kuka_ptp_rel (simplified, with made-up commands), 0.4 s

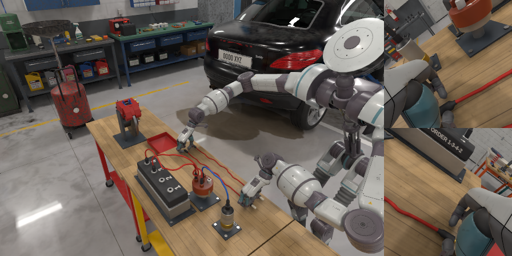R joints 58 74 -50 92 76 -38 0, 696 -549 10, 0 0 -100, 97 24 -1, 16, tips 24 33 133, 25 84 135, 9 54 92. L joints 84 32 -91 123 23 -98 100, 567 2 10, -1 1 -100, -98 -21 1, 16, tips 24 -33 133, 26 -83 135, 9 -54 92. Torso joints 469. Base. Camera 1141 715 1009, -31 -79 -52, -92 39 -4

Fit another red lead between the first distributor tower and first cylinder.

R: PTP_REL {A1 -0.49, A2 -0.89, A3 -0.22, A4 -1.15, A5 -0.16, A6 0.74, A7 -0.60}
R: GRIP(16.0)
L: PTP_REL {A1 -0.70, A2 -0.12, A3 -0.49, A4 -1.00, A5 -0.89, A6 0.92, A7 0.03}
L: GRIP(15.8)
